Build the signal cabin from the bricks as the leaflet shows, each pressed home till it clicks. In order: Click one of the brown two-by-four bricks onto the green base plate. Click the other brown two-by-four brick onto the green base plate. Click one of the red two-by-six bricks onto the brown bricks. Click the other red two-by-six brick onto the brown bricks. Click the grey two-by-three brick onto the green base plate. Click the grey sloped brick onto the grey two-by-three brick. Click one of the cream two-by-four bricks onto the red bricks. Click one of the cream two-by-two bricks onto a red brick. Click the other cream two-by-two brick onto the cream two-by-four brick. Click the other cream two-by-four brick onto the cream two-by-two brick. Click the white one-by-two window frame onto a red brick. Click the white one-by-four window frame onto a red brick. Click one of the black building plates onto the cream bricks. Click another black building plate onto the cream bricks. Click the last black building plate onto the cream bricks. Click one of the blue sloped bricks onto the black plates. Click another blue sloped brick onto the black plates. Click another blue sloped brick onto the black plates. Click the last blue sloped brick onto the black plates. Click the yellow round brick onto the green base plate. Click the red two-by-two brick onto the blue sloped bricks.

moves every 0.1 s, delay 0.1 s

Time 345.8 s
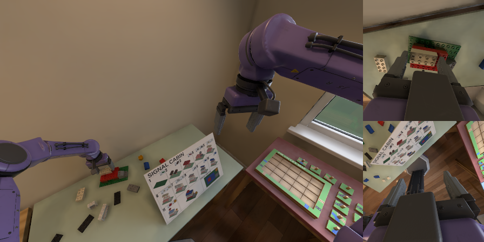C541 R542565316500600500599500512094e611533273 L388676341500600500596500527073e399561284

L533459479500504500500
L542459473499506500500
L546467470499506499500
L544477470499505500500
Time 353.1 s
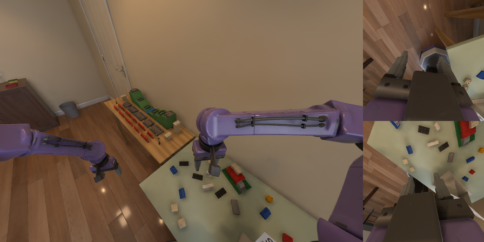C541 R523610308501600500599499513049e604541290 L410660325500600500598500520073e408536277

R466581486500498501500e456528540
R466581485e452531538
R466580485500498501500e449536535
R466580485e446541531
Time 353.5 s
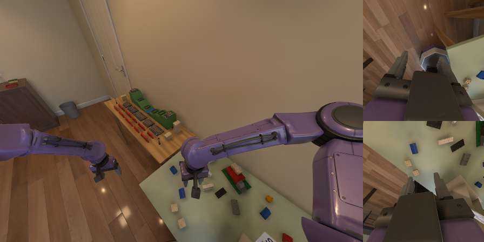C541 R513635304501600500599499515049e590549303 L410660325500600500598500520073e408536277

R466580486e446547527
R466580486501499501500e445549521
R468575487501499501500e450549515
R471568488e456547509
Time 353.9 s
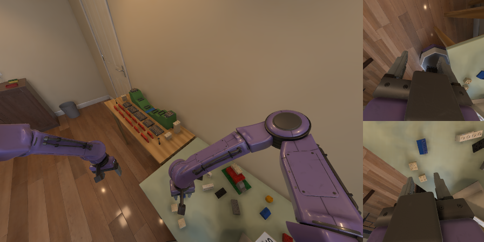C541 R502660299501600499599499516049e573562312 L410660325500600500598500520073e408536277

R477555491501499501500e464541504
R483543493
R490527496
R495514498
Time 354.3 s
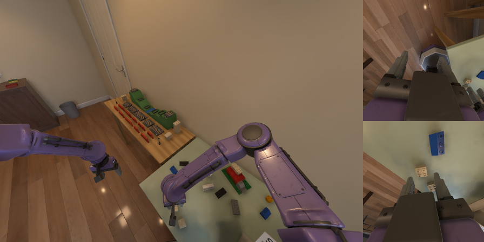C541 R494679296501600500598499518049e561575314 L410660325500600500598500520073e408536277

hold
hold
hold
hold
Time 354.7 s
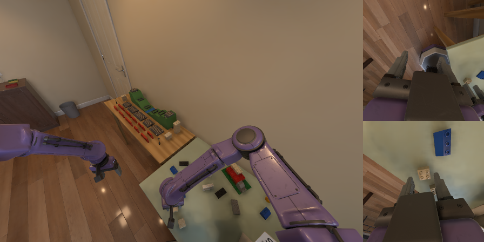C541 R493682295500600500598500518049e559578314 L410660325500600500598500520073e408536277

R501510501
R502519501500501500500
R502524501
R502522500e498516499
R501515500
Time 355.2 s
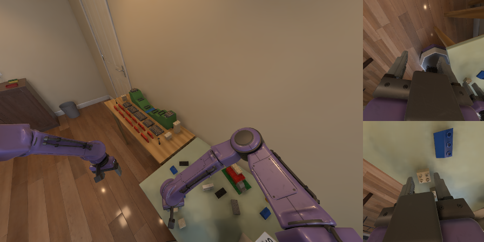C541 R493686296500600500599500517049e558580314 L410660325500600500598500520073e408536277

hold
hold
hold
hold
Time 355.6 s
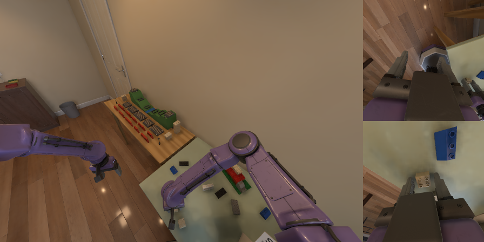C541 R494690296500600500599500517049e557583313 L410660325500600500598500520073e408536277

R500500500500500500460
R500500500500500500460
R500500500500500500460
R500500500500500500490
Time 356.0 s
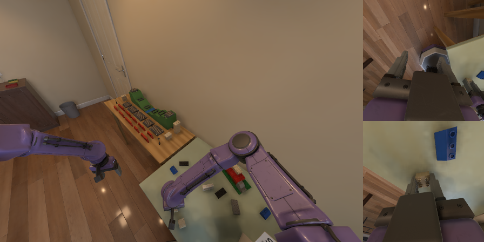C541 R494690296500600500599500517030e557584313 L410660325500600500598500520073e408536277

R501499500500500500490
R504492501500500500490
R511484503
R526479508500499500500e530481502
R543476514500498500500e547477500 Le500500500
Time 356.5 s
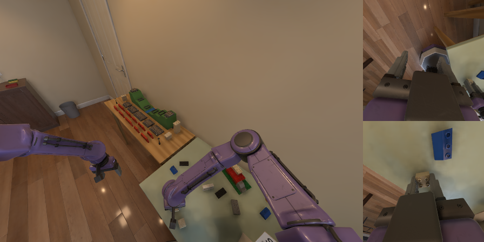C541 R495688296500600500599500517030e559582314 L410660325500600500598500520073e408536277

R560475519500497500500e562474495
R571473521500496500500e575471488
R577471521499495500500e580469479
R578469520499494499500e583471470
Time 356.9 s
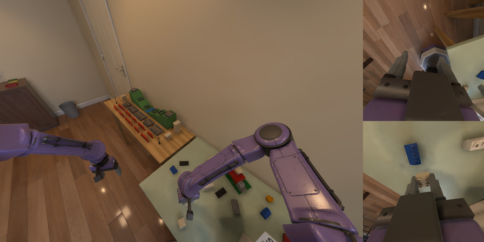C541 R513679302499600501598500520030e576574313 L410659325500600500598500520073e408536277

R579469520499493499500
R580471520500493499500
R581475523500493499500e576488443
R581479524500493499500e569498438
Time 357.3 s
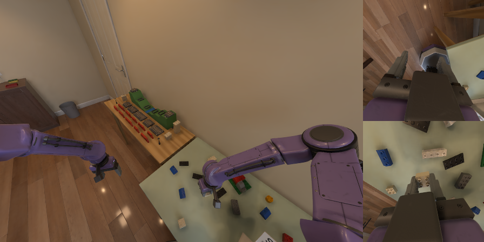C541 R538670309499600501596500527030e602565302 L410660325500600500598500520073e408536277

R581486527500492499500e561508436
R581493530499492499500e551514439
R580501533499493499500e537519449
R579507536499494499500e526519460
